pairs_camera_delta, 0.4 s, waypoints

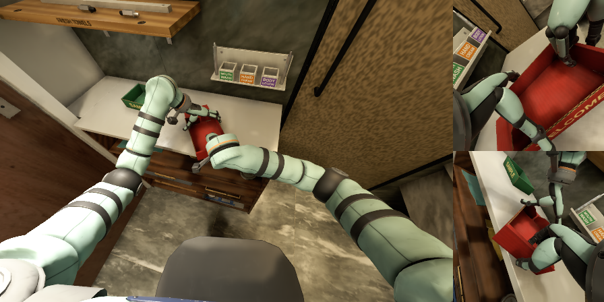R -48 -1 547, -2 44 90, -29 -86 41, 14, tips 12 21 105, 14 56 106, 6 39 54. L -94 -97 601, -2 55 83, -93 29 -21, 81, tips 13 31 90, 18 -110 90, 4 -109 93. Base. Camera 1284, -1 -54 -84

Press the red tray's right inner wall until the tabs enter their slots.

R: position x=+0 y=+8 z=+8 rotation rx=-0.9 ry=+0.0 rz=+0.0 grip=-13 thumb thumb_x=+0 thumb_y=+9 thumb_z=+0 index index_x=-1 index_y=-7 index_z=+0 middle middle_x=+0 middle_y=-2 middle_z=+9 | L: position x=-1 y=+1 z=+4 rotation rx=+0.1 ry=+0.4 rz=-0.2 thumb thumb_x=-1 thumb_y=-3 thumb_z=+2 index index_x=+0 index_y=+4 index_z=+3 middle middle_x=+0 middle_y=+2 middle_z=+1 | base forward=+0 left=+0 turn_left=+0.0
